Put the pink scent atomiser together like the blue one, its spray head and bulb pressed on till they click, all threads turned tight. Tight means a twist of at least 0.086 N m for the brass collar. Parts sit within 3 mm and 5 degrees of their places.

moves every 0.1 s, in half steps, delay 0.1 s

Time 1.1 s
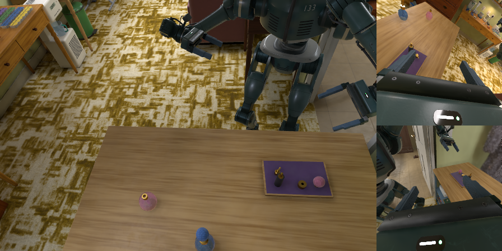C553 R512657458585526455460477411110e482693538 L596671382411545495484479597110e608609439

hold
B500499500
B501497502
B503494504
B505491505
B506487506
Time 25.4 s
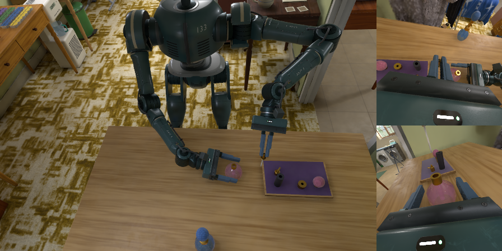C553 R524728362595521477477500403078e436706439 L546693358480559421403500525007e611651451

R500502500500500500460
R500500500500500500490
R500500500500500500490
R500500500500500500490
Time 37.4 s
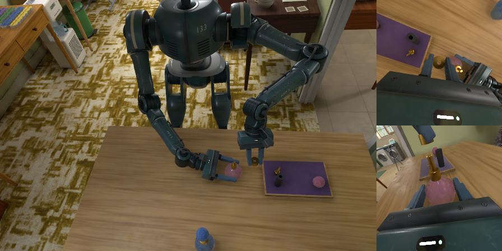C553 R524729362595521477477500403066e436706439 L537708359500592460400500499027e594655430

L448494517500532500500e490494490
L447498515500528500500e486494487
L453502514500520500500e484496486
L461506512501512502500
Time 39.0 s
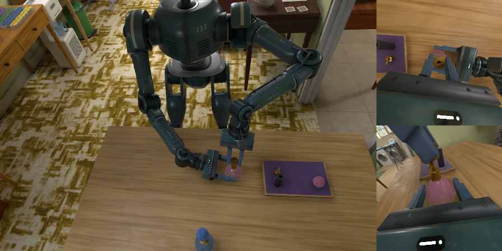C553 R524729362595521477477500403066e436706439 L522712361490592462403500525027e588657425

L500524500
L499516498
L501508497
hold
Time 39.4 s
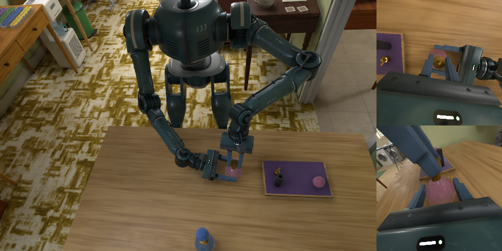C553 R524729362595521477477500403066e436706439 L522716361490592462403500525027e588658425

hold
L503500501
L504500503
L502502504
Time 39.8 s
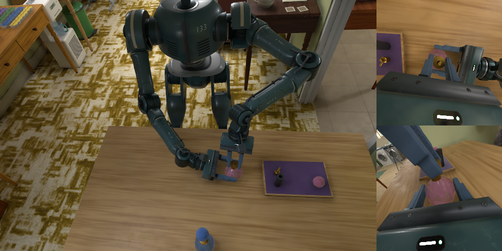C553 R524729362595521477477500403066e436706439 L522717361490592462403500525027e588658425

L499502503
L498502501
L497502499
L499500498
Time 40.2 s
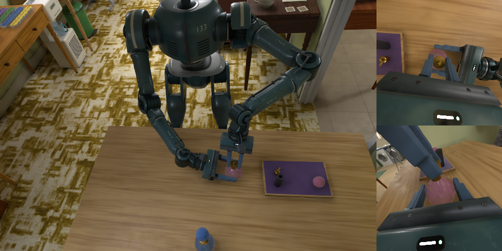C553 R524729362595521477477500403066e436706439 L522717361490592462403500525027e588658425

L501500497
L501506497
L500510500
L501510502
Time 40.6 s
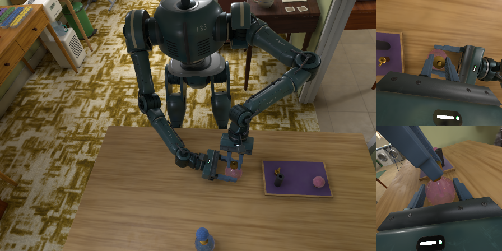C553 R524729361595521477477500403066e436706439 L522718361490592462403500525027e588659425

hold
hold
L500500500
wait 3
L500500500500500500510
